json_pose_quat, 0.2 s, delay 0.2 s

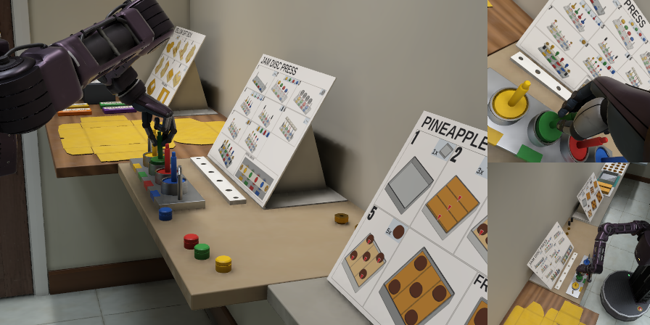R 547 66 93, 3 -3 -100, 81 -58 4, 3, tips 13 30 104, 19 44 105, 4 48 104, -9 36 47, -18 35 43. Base. Camera -443 -1050 463, 73 63 -27, 66 -75 1
{"arm": {"position": [0.547, 0.066, 0.093], "rotation": [0.021, 0.888, 0.459, 0.005], "gripper": 0.003, "thumb": [0.013, 0.030, 0.104], "index": [0.019, 0.044, 0.105], "middle": [0.004, 0.048, 0.104], "ring": [-0.009, 0.036, 0.047], "little": [-0.018, 0.035, 0.043]}, "base": [0.000, 0.000, 0.000]}

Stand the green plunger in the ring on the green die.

{"arm": {"position": [0.547, 0.066, 0.079], "gripper": 0.000, "thumb": [0.012, 0.039, 0.102], "index": [0.019, 0.043, 0.105], "middle": [0.005, 0.039, 0.100], "ring": [-0.009, 0.036, 0.046]}}
